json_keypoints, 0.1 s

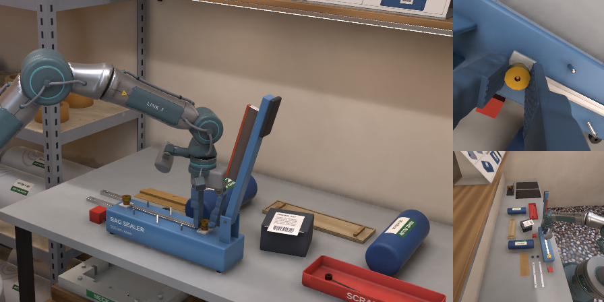R 379 -520 94, 0 0 -100, 4 100 0, 22. Base. Camera -1101 -1032 854, 90 28 -34, 31 -95 4
{"arm": {"points": [379.7, -520.7, 214.3, 378.3, -541.2, 94.2, 380.0, -499.3, 94.4]}, "base": [0.0, 0.0, 0.000]}

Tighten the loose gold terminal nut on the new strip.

{"arm": {"points": [384.5, -520.9, 214.7, 379.4, -529.8, 94.7, 389.3, -512.4, 94.7]}, "base": [-0.1, 0.0, 0.000]}
